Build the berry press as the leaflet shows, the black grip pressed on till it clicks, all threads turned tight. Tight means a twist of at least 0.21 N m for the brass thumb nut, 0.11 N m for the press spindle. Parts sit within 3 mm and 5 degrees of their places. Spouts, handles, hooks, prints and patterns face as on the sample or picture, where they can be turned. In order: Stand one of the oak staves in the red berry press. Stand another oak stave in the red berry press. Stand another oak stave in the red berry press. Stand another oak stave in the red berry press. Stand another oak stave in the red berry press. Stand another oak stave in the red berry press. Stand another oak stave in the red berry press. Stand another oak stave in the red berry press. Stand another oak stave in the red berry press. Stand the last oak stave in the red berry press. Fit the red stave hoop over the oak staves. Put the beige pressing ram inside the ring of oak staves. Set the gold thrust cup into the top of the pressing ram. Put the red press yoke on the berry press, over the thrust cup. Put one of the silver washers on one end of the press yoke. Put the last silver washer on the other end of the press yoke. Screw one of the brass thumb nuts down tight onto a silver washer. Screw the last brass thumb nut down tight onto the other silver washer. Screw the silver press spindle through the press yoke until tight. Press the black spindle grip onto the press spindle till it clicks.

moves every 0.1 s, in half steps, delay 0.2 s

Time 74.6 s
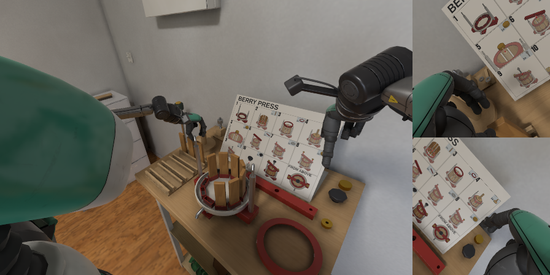C533 R564572338500600500548500588096t515488623i523606624m506606625r490540566l479539560e569545235 L480609413507599513430514430028t515475624i524432626m507432626r490460566l478461560e381557358

L500524500t500496501m500506500
L500512498t500494500i500506500m500506500
L500504500t500494500i500506500m500506500
Lt500494500i500506500m500506500
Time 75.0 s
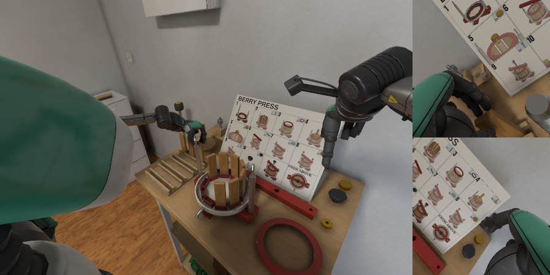C533 R564572338500600500548500588096t515488623i523606624m506606625r490540566l479539560e569545235 L480616414507599513430514430017t515471625i524438626m507439626r490460566l478461560e381560358

L500498500t500494500i499506500m499507500
Lt500499499i499506499m499502499
Lt501480493i498509496m499509495r500500499l501500499
L500498500t504462481i496516492m499517489r500500497l501500497
